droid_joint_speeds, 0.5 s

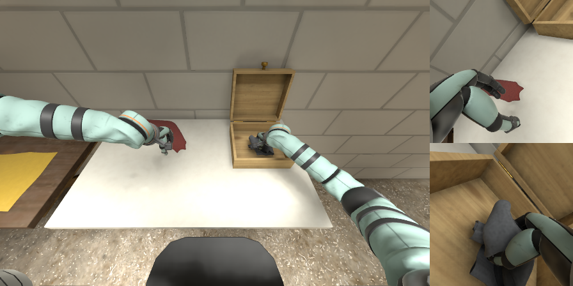R joints 39 39 -37 88 50 -78 64, 571 -222 866, 0 0 -100, 100 0 0, 16, tips 13 24 104, 18 53 105, 4 54 106. L joints 96 70 -100 129 68 -70 109, 451 173 1014, 0 0 -100, -100 9 0, 45, tips 13 -11 104, 17 -68 105, 3 -69 105. Torso joints 300. Base. Head 0 45. Camera 111 0 1425, 65 0 -76, 0 -100 0

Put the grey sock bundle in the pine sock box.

[0.00, 0.01, 0.01, 0.01, 0.02, -0.01, 0.00, 0.67, -0.002, -0.022, 0.003, 0.000, 0.022, 0.005, 0.000, 0.024, 0.004, 0.00, 0.00, 0.00, 0.00, 0.00, 0.00, 0.00, 0.44, 0.000, 0.000, 0.000, 0.000, 0.000, 0.000, 0.000, 0.000, 0.000, 0.000, 0.000, 0.000, 0.000, 0.00, 0.00]
